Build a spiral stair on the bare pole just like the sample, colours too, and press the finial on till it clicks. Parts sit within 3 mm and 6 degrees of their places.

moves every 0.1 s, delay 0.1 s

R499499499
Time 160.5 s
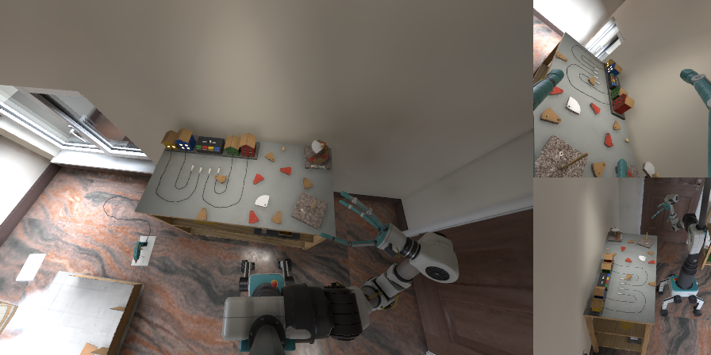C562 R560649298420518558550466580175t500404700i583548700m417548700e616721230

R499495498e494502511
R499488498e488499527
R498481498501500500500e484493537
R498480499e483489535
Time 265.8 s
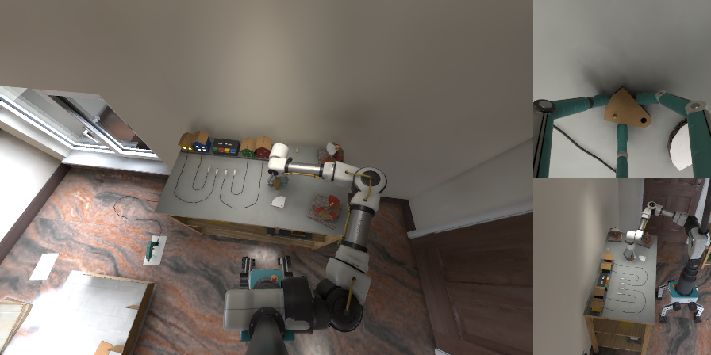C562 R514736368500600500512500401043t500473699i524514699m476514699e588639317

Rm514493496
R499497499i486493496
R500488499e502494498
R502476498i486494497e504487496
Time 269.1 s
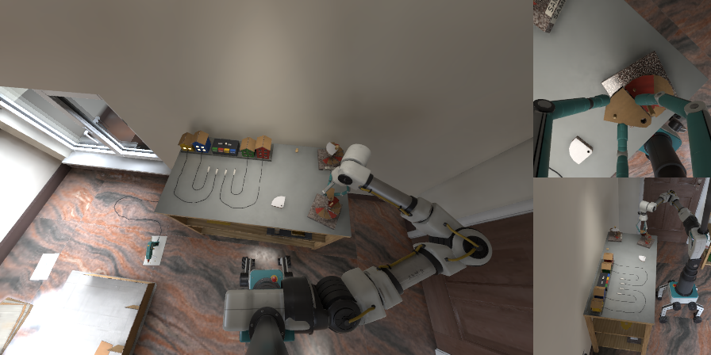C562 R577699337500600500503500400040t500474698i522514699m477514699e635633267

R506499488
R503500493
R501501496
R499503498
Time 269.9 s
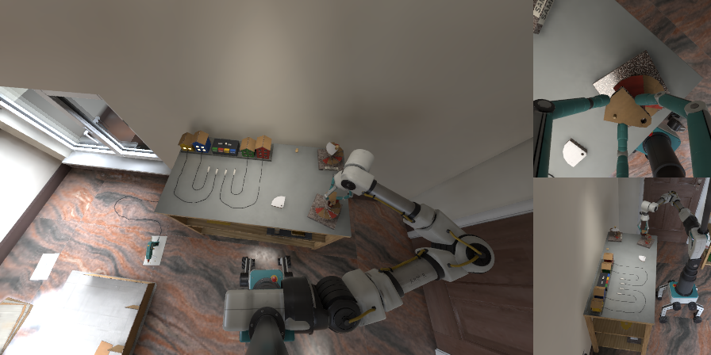C562 R579701333500600500501500400040t500474698i523514699m477514699e637636263

hold
hold
hold
R499506499
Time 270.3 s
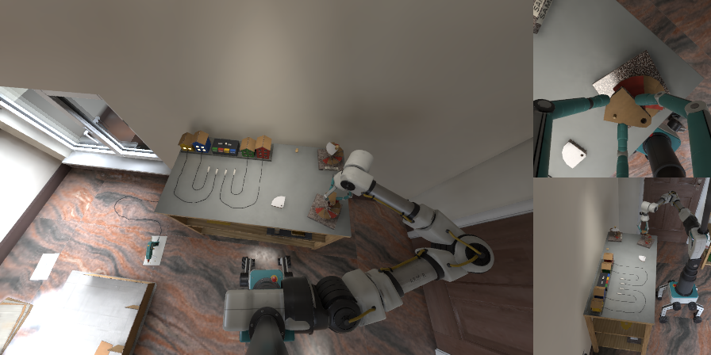C562 R579702333500600500501500400040t500474698i523514699m477514699e637636263

R499513499501501500500
R499515499
R499512499
R499509499
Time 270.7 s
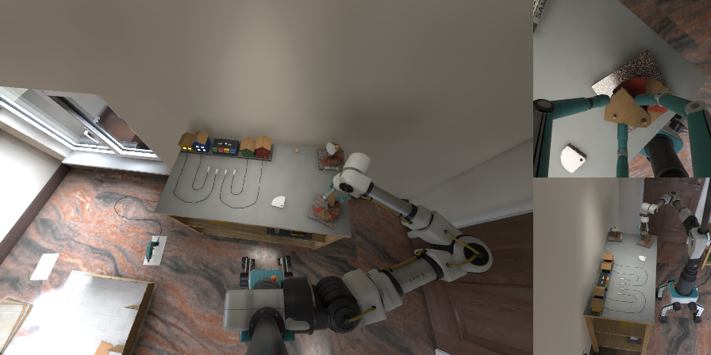C562 R579706333500600500500500400040t500474698i523514699m477514699e638638262

R499508499
R499507499500499500500
R499506499
hold
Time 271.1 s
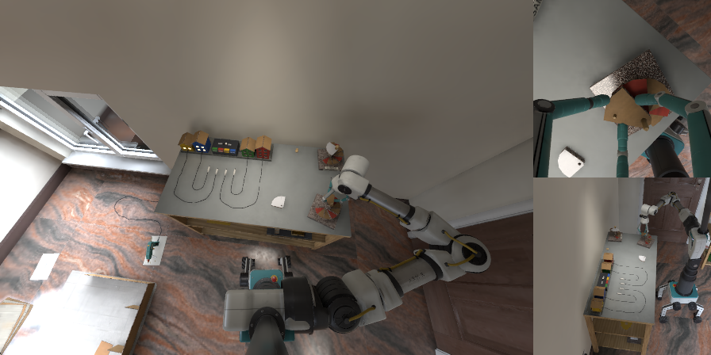C562 R579709333500600500501500400040t500474698i523514699m477514699e638639262

R499501499500499500500
Ri485496496m515495496
hold
hold
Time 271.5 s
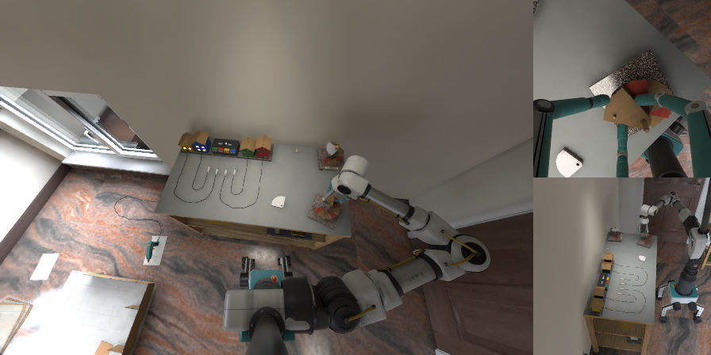C562 R579710333500600500502500400040t500474699i522514699m477514699e638639263

hold
R499498499
R499497499t500504499i489496497m511496497
Rt500501500i496499499m504499499
Rt500499500i501500500m499500500
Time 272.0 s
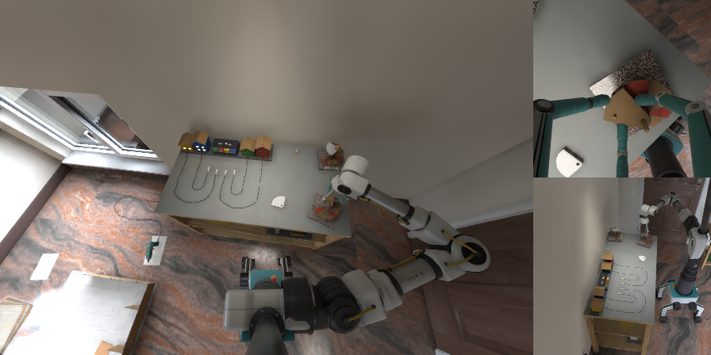C562 R579710333500600500502500400040t500474699i523514699m477514699e638639263

Rt500498500i501501500m499501500
R499498499t500498500i501501500m499501500
Rt500498500i501501500m499501500
Rt500498500i502501500m498501500
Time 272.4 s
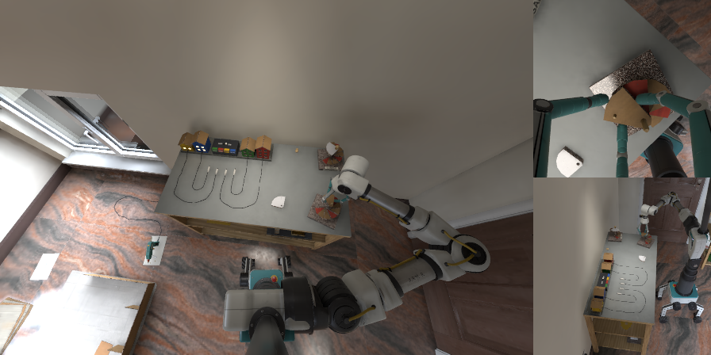C562 R579709333500600500502500400045t500472699i525515699m475515699e638639263

Rt500498500
R499497499t500497500i503501500m497501500
R499488499t500491500i507504500m493504500
R498477499t500488501i511506501m490506501e499490498
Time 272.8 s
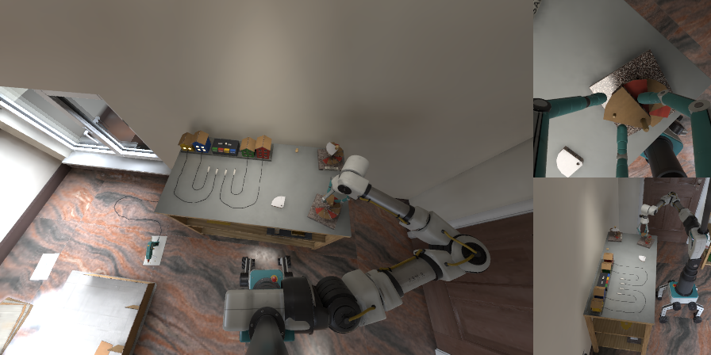C562 R579709333500600500502500400052t500468699i527516699m472516699e638639262

R495468499500501499500e497486502
R489466499500504499500
R474474500500515500500
R458485502500527500500t500499500
